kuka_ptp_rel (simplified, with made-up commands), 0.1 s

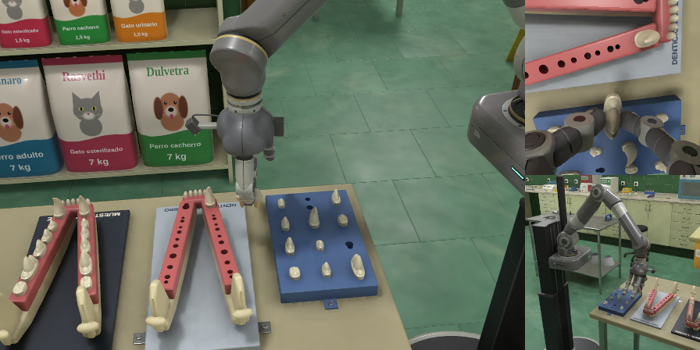R joints -7 33 -21 106 1 52 75, 580 -96 1088, -1 -2 -100, -33 -94 2, 12, tips 0 -18 176, 30 109 170, 0 17 178, -30 109 170. Torso joints 930. Base. Camera 762 763 1754, -19 -79 -59, -97 25 -2

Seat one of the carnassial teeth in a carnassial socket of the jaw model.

PTP_REL {A1 1.32, A2 1.80, A3 3.06, A4 -3.88, A5 -2.69, A6 1.55, A7 -9.22}
GRIP(0.0)
